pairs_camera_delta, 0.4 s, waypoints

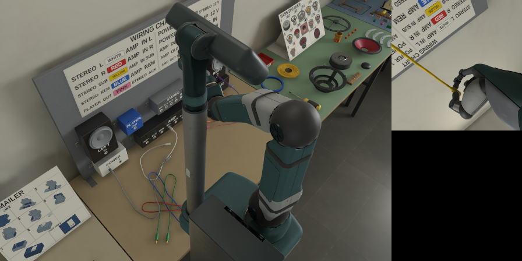R -3 -279 1059, 19 -92 33, -97 -23 -9, 0, tips 17 35 105, 24 54 108, 7 45 63. Base. Camera 1326, 0 -64 -77

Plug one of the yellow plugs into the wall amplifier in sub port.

position x=+36 y=-14 z=+12 rotation rx=-4.5 ry=+4.5 rz=+2.2 grip=+1 thumb thumb_x=+2 thumb_y=+9 thumb_z=-4 index index_x=-4 index_y=-9 index_z=-5 middle middle_x=+0 middle_y=+0 middle_z=+0 | base forward=+0 left=+0 turn_left=+0.0
